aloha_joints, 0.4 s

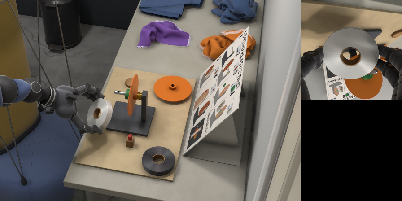R joints 62 65 -113 125 1 -19 -7, 569 -154 878, 44 63 -64, -59 74 32, 98, tips 0 -64 176, 15 57 178, -15 57 178. Torso joints 859. Base. Camera 1365 -1050 2097, -39 60 -70, 83 55 1
[1.087, 1.136, -1.975, 2.182, 0.014, -0.334, -0.122, 0.65, 0.000, -0.064, 0.176, 0.015, 0.057, 0.178, -0.015, 0.057, 0.178, 0.859, 0.000, 0.000, 0.000]

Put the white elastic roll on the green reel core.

[0.882, 1.110, -1.978, 2.195, 0.476, -0.305, -0.244, 0.55, 0.000, -0.038, 0.175, 0.015, 0.036, 0.176, -0.015, 0.036, 0.176, 0.859, 0.000, 0.000, 0.000]
